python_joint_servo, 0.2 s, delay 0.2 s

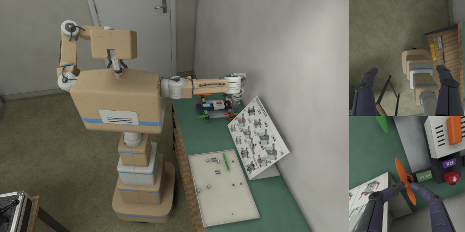R joints 88 83 -119 71 -60 10 94, 244 -652 71, 0 0 -100, 97 -24 0, 11, tips 0 -14 146, 0 14 147. L joints 124 12 -118 100 -65 29 -94, 383 144 280, 0 0 -100, 0 -100 0, 126, tips 0 75 146, 0 -74 147. Torso joints 622. Base. Camera -874 -354 1293, 66 6 -75, 8 -100 -1
right.servo_j([1.544, 1.447, -2.081, 1.235, -1.056, 0.166, 1.647])
right.gripper.move(0.011)
right.move_thumb(0.000, -0.014, 0.146)
right.move_index(0.000, 0.014, 0.147)
left.servo_j([2.170, 0.218, -2.051, 1.754, -1.133, 0.508, -1.634])
left.gripper.move(0.126)
left.move_thumb(0.000, 0.075, 0.146)
left.move_index(0.000, -0.074, 0.147)
torso.move(0.622)
base.move(0.000, 0.000, 0.000)

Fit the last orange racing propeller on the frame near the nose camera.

right.servo_j([1.622, 1.500, -2.027, 1.309, -1.176, 0.106, 1.651])
right.gripper.move(0.021)
right.move_thumb(0.000, -0.020, 0.146)
right.move_index(0.000, 0.019, 0.147)
left.servo_j([2.171, 0.219, -2.051, 1.755, -1.133, 0.508, -1.633])
base.move(0.000, 0.000, 0.001)
